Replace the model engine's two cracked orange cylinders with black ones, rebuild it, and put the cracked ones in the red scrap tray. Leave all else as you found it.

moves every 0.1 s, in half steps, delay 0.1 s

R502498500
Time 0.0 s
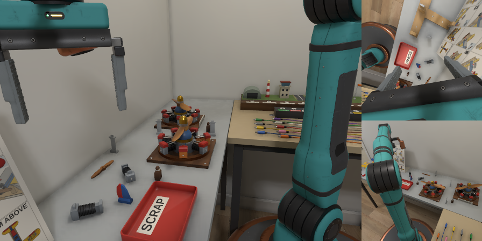C519 R465522321500600500407500462110

R505498507500504500500
R510498519500510500492
R520498542500522500500
R529498571500534500491
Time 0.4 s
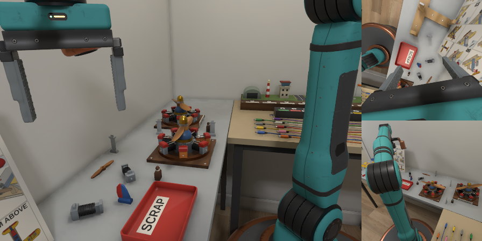C519 R466522323500600500406500466102

R538500600500548500500
R546500623502558500491
R549502635502564500500
R551504640502568500492
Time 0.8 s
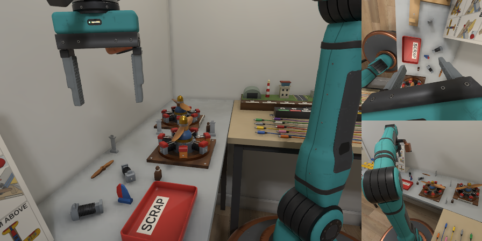C519 R473522340500600500400500495084

R553508640502568500500
R553510640502568500491
R553512640502568500500
R553512640502568500491
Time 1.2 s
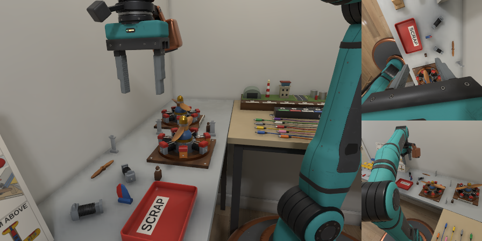C519 R482524365500600499407500536067

R553514640502568500500
R553516640502568500492
R551518640502568498500
R551520640502568498494
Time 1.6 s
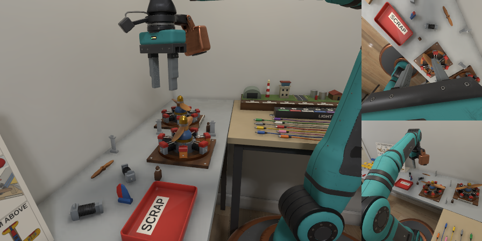C519 R492527393500600499433501574050

R547520631502564498500
R543520615502556500500
R534514588502542500500
R522510558502528500500
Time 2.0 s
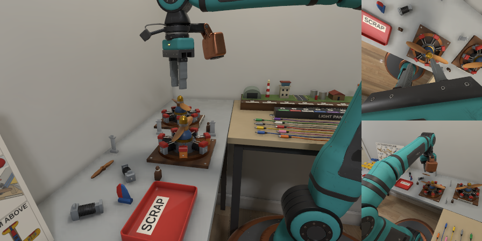C519 R499531412500600499460501592044

R513504533502516498500
R504502517502508498500
hold
R502498500502502500500
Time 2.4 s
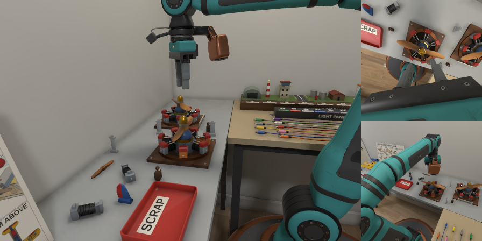C519 R502532418500600499470501595044

hold
hold
hold
hold
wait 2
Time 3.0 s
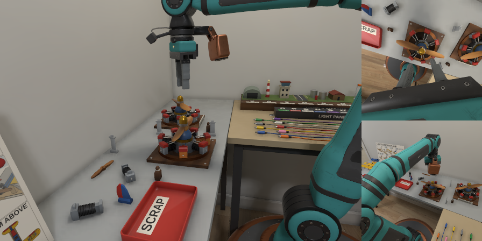C519 R502532419500600500470500596044

R502496496
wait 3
R502500498
R502512498
R502530498
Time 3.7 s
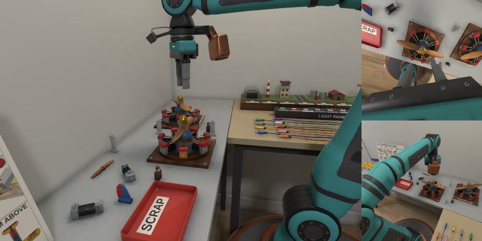C519 R502532418500600500470500596044

R498554496500498500500
R498574496
R498586496
R500588498
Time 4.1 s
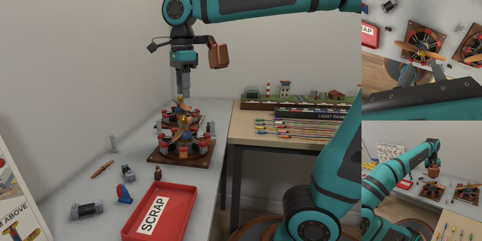C519 R501540418500600500470500595044

R500580498
R502570498
R502550498
R502532498
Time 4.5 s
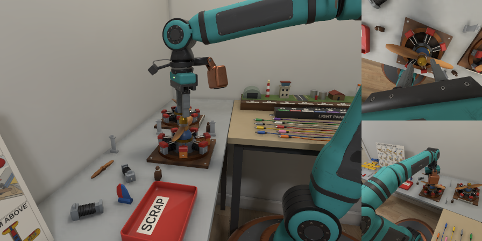C519 R501555418500600500470500595044

R500514498
R500504498
hold
R502498498500500500460
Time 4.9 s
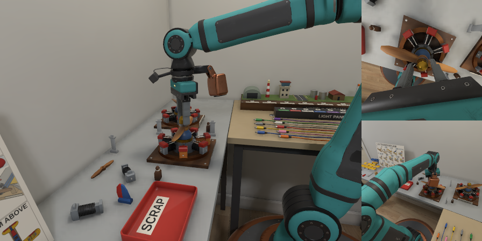C519 R501559418500600500470500595044

R502498498500500500460
R502498500500500500462
R502498496
hold
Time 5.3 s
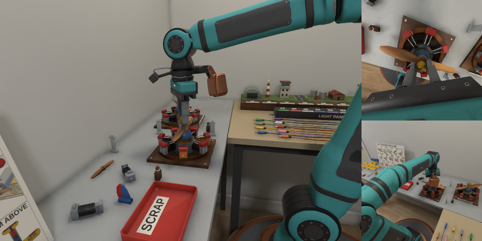C519 R501559418500600500470500595027

hold
R502498496500456500500
R502498498500410500500
R500498498500374500500
R500498496500366500500
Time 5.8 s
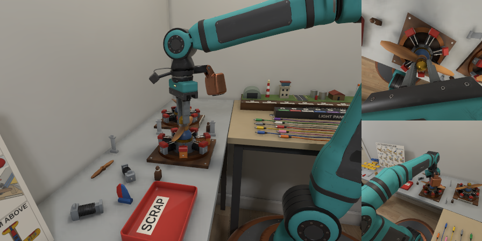C519 R501559418500600500450500586027

R500498496500366500500
R502498496500366500500
R502498496500366500500
R502498496500366500500
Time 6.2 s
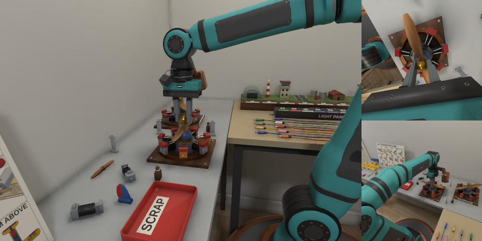C519 R501559419500600500401500513026

R502498496500366500500
R502498496500368500500
R502498496500368500500
R504498496500368500500
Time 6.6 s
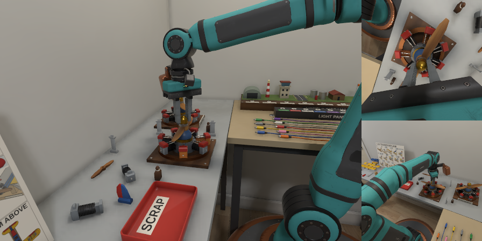C519 R501559418500600500416500445026

R504498496500366500500
R504498496500366500500
R504498496500366498500
R504498496500366498500
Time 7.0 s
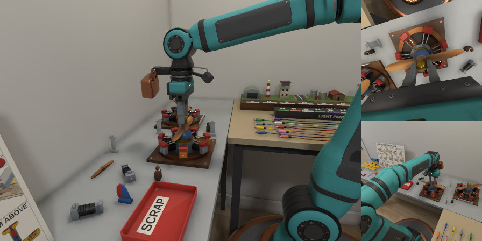C519 R501559418499600500482500402026

R504498496500366498500
R504498498500368498500
R504498498500368498500
R504498498500368498500
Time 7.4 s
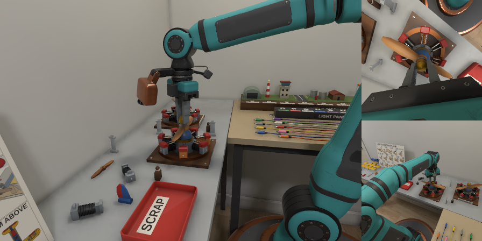C519 R501559418500600500567500426026

R504498498500366498500
R504498498500366498500
R504498498500366498500
R502498500500368500500
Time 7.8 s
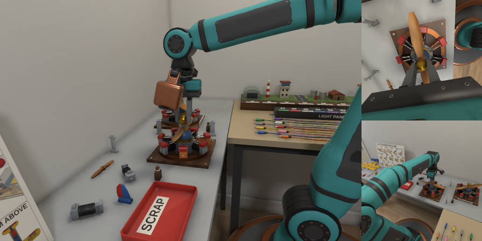C519 R501559418500600500599500488026

R502498500500368500500
R502498500500370500500
R502500500502394500500
R502500498502434500510
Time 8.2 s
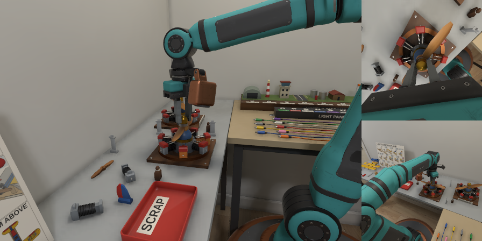C519 R501559418500600500577500564026

R502500498502472500500
R500498498500492500500
R500496498500526500500
R500498498500572500500
